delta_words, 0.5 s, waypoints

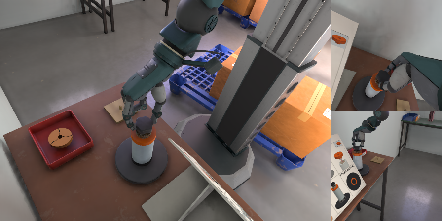R -4 361 270, 8 97 -23, -91 -2 -40, 19, tips 13 23 124, 15 70 125, 7 45 63. Camera 1329, 9 76 65, 99 -12 0

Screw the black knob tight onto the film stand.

R left 2 down 2 away 1 tipnear 2 cw 3 tipright 1 close 15t511531489i504472490m500500500
